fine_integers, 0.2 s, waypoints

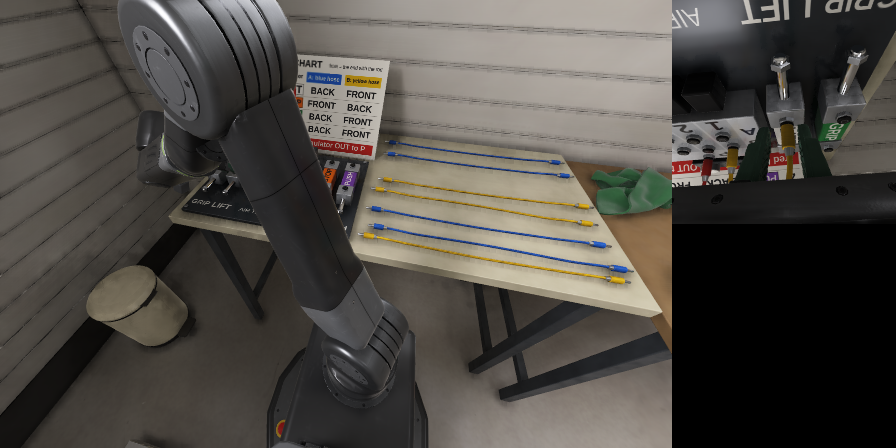R 411 447 86, 63 0 -78, 1 100 1, 26. Base. Head 13 48. Camera -93 20 506, 65 15 -74, 23 -97 0
41145,44735,8635,157,24627,44,2633,0,0,0,2281,8386

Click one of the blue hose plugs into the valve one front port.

39257,42551,9625,982,25238,283,2633,-21,-11,-1,2280,8386
